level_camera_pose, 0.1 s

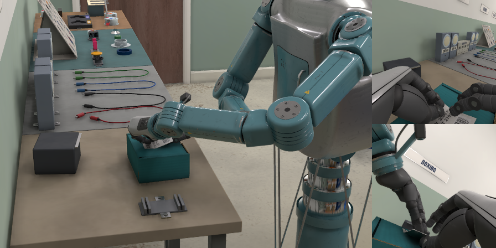R -53 630 1536, -82 52 -24, -56 -82 15, 18, tips 16 28 125, 21 62 126, 4 61 125. L -96 635 1522, 15 71 69, 96 7 -28, 0, tips 15 -41 124, 21 -51 125, 4 -48 123. Base. Camera 724, 0 36 93, 100 0 0
R487657634418552476444418515018t500500500i500500500m500500500 L476659630515571569596507472000t500500500i500500500m500500500 B500500500

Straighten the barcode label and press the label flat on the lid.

R489657635418552476444418515017t501502500 L476660630515571569596507472000t501497500i500502499m500499500
